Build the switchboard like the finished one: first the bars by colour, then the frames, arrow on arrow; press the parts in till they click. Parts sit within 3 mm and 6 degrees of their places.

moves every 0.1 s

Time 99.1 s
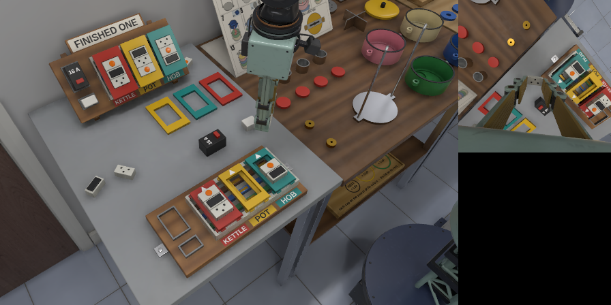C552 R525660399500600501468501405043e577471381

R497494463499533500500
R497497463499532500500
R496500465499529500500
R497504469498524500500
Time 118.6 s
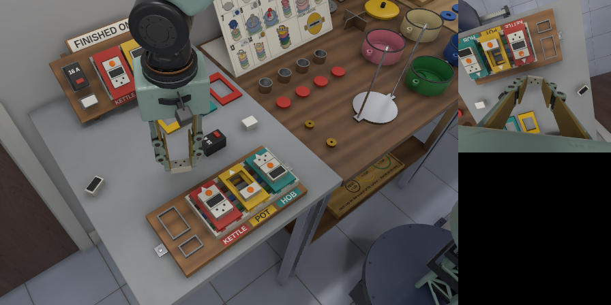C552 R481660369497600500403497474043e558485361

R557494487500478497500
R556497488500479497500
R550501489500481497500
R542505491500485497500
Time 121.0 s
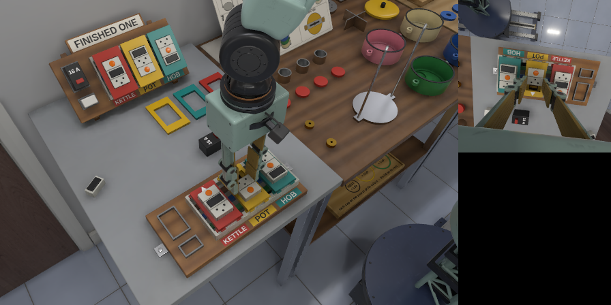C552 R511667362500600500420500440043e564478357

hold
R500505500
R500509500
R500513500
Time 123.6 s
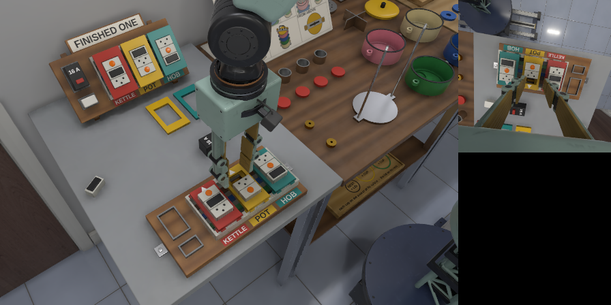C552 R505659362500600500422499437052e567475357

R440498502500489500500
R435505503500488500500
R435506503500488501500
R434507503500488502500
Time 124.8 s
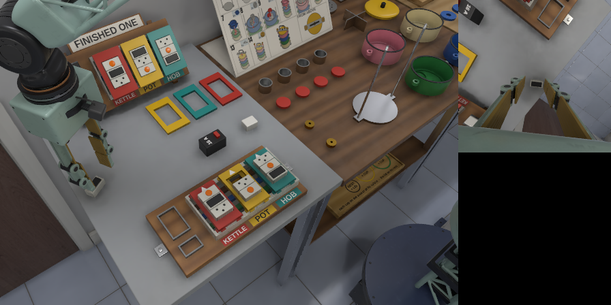C552 R430668366503600500459501409056e530526358

R485515500
hold
R498502500
hold
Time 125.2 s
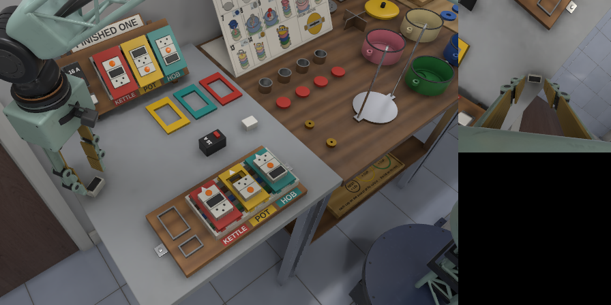C552 R426672366501600500460501408056e528531358

R500501500
hold
hold
R500506500499499500500
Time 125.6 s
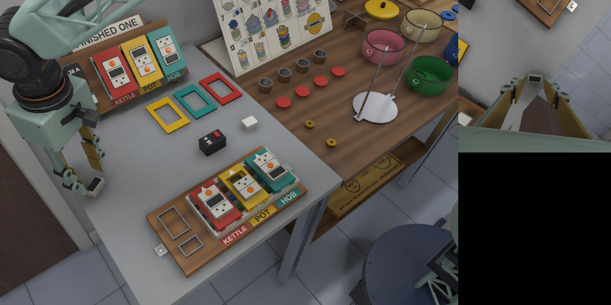C552 R426672366500600500460500408056e529530358

R501513500
R501516500
R500513500
R499508500
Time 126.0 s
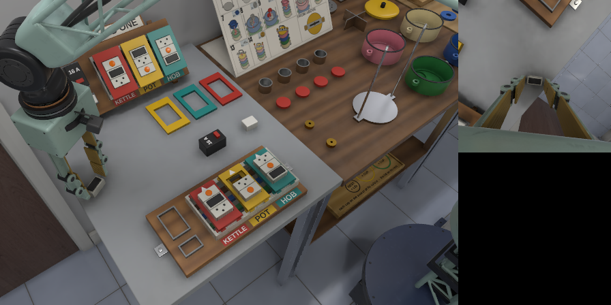C552 R426677366500600500461500408056e528533359

R500505500500500500460
R501501500500500500460
R500499500500500500460
R500500500500500500460
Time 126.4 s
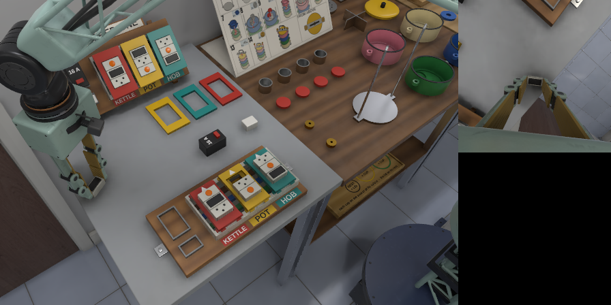C552 R426679366500600500461500408043e527534359

R500500500500500500490
R500500500500500500490
R500499500500500500490
R503491500
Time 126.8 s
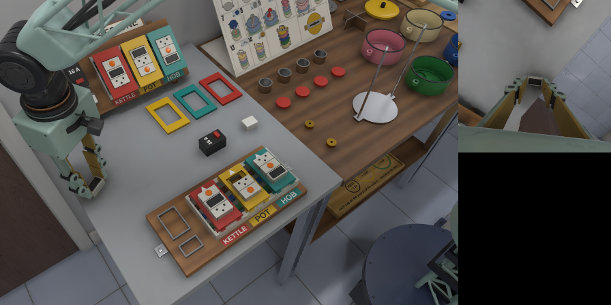C552 R426678366500600500461500408043e527534359

R509480500500501500500
R526471500500505500500
R545471501500509500500
R558474501500511499500
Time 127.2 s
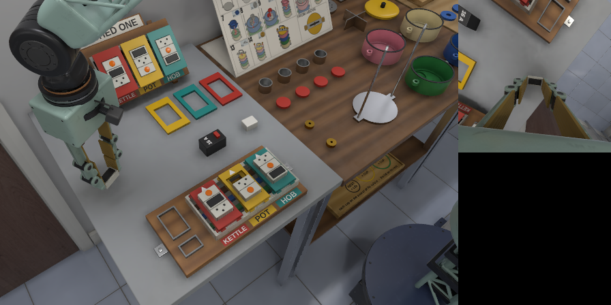C552 R439668366497600500453499412043e535517359

R563479501500512498500
R564485501500512497500
R565487501500512496500
R565489501500512496500
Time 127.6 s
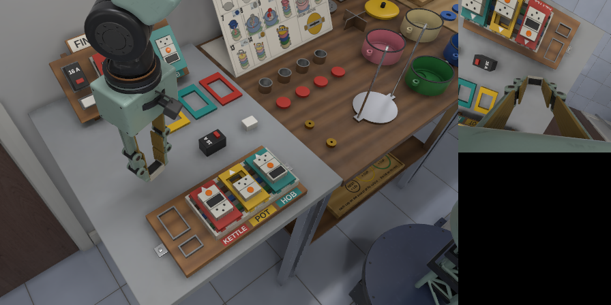C552 R466661366497600500438498421043e550494359

R565491501499513496500
R565494501499513497500
R565496501500513497500
R561500501500511496500
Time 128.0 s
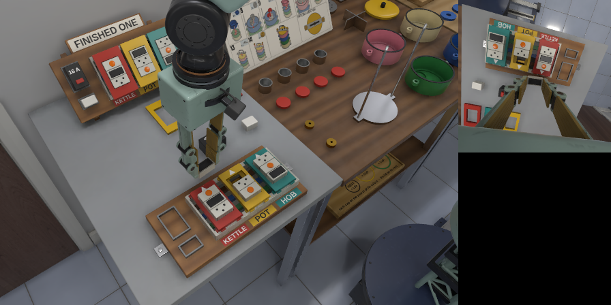C552 R493659366496600500425498434043e563479359

R554503501500509496500
R538508501500506496500
R521511500500503497500
R508510500
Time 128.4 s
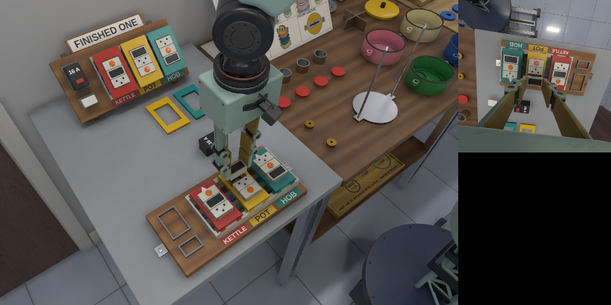C552 R508662366499600500420499440043e568475360

hold
hold
hold
R500505500
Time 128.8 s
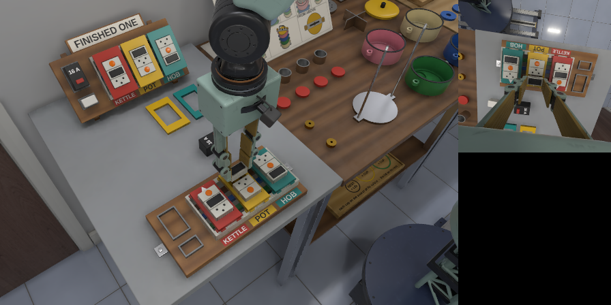C552 R507662366500600500420500440043e567476360

R501509499
R500510499500501501500
R500507499
R500504500
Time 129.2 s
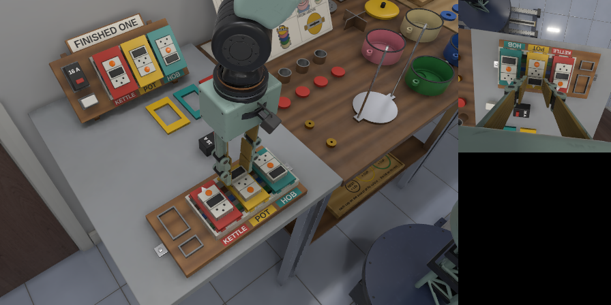C552 R508666366499600500420500440043e565478360

R501503500
R501502501
R501502501
hold
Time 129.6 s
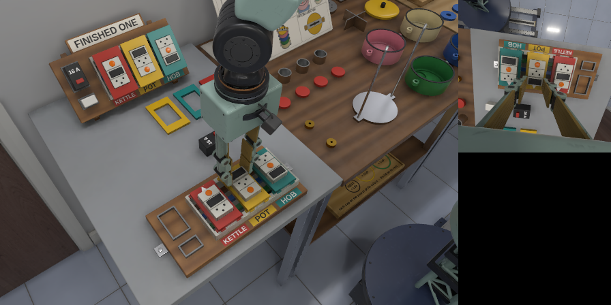C552 R508667366499600500420499440043e564478360

R501501500
R500502500
R499504500
R499503500
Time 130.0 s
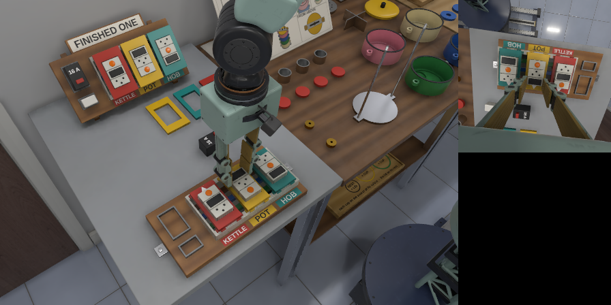C552 R508668366500600500420500440043e564479360

hold
hold
hold
R500500500500500500510
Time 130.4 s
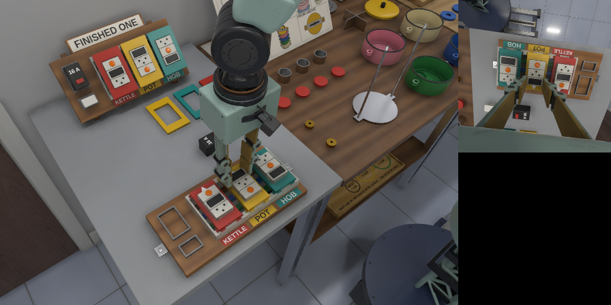C552 R508668366500600500420500440043e563479360

R500500500500500500509
hold
hold
R500498500
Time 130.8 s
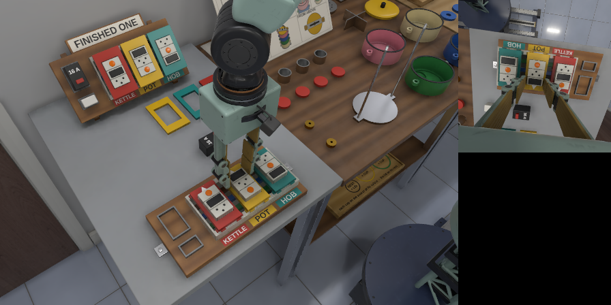C552 R508668366500600500420500440052e563479360

R500492500
R499484504
R492481521
R483483542500500500524
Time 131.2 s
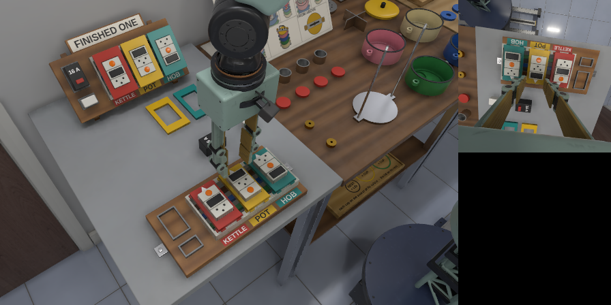C552 R506661372499600500420500440052e567476362

R478490556
R476496560
R476501561
R476505561
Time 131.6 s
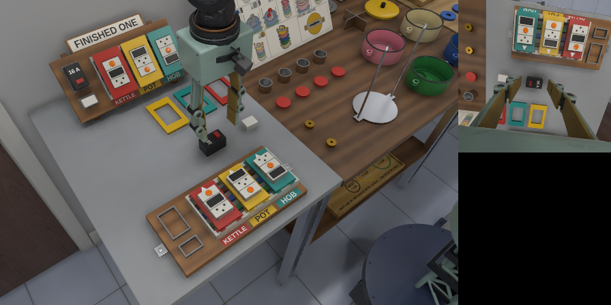C552 R496660397500600498420499440076e565480377

R476506560
R476509560
R476512560
R477516558
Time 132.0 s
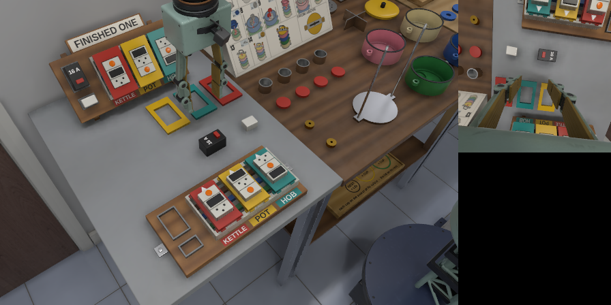C552 R486663421501600498420500440076e561490392

R479521552
R483524543
R490523526
R495519512
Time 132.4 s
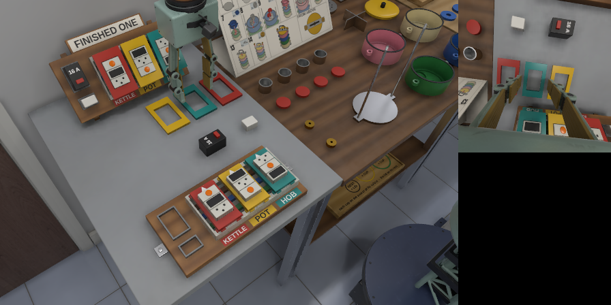C552 R481673437501600498420500440076e555503404

R498510503
R499504500
hold
hold
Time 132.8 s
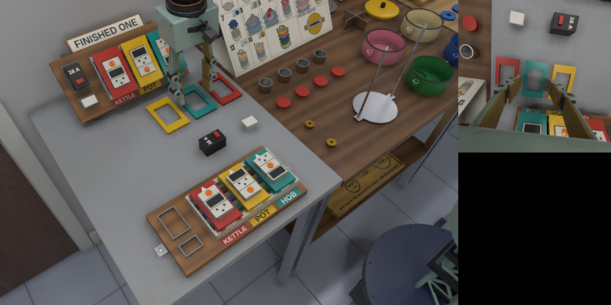C552 R480674437500600500420500440076e555504404

R500508500501499500500
R501514500
R500517499
R500512500
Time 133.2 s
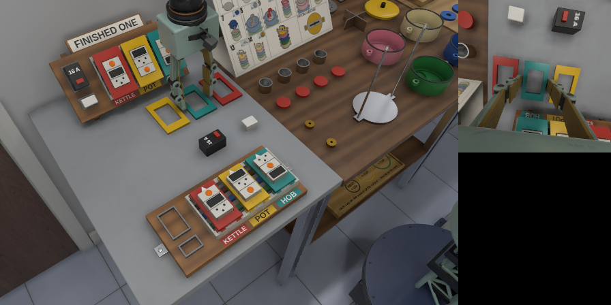C552 R481679437500600500420500440076e553507404

R500507500
R500503500500500500460
R500500500500500500460
R500499500501500500460
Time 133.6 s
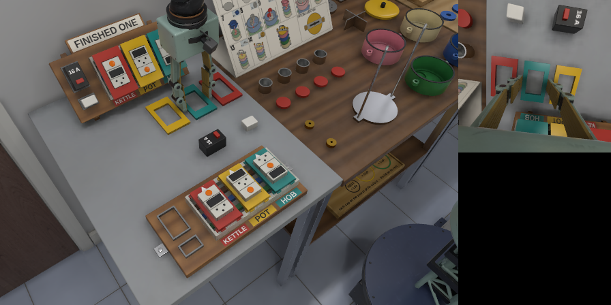C552 R481681437500600500420500440069e552508404

R500500500501500500490
R500498499500500500490
R502489497500500500490
R507478492
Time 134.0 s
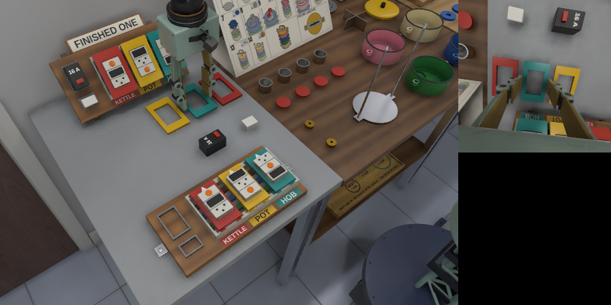C552 R481678436500600501420500440069e553507404

R517471477
R528473462
R535476452
R537480450499500498500
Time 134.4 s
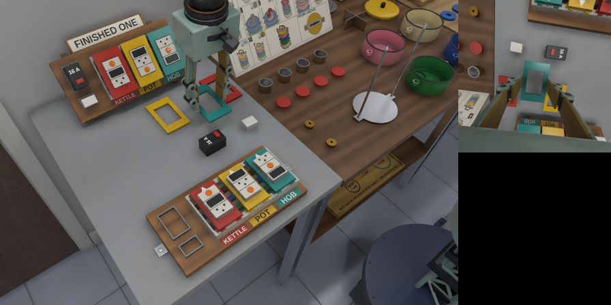C552 R491668423498600502420500440069e561491394

R538486449
R538488448
R538490448
R538492448
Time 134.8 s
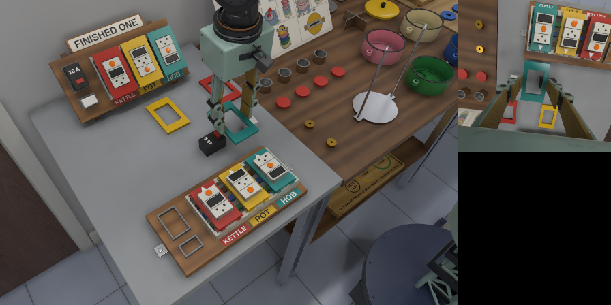C552 R508662398498600502420500440069e568478381

R538495448
R538497449
R535500453
R530504459497500498500
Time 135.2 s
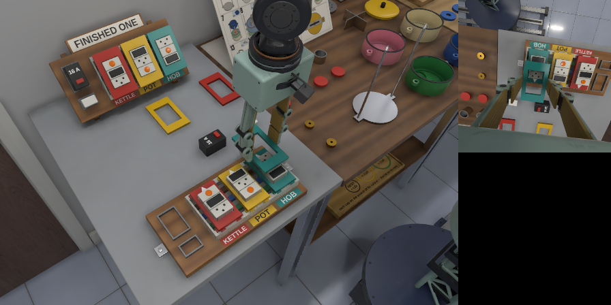C552 R523661378498600502420500440069e574470368

R520509472
R510511486
R503508495
R501504499
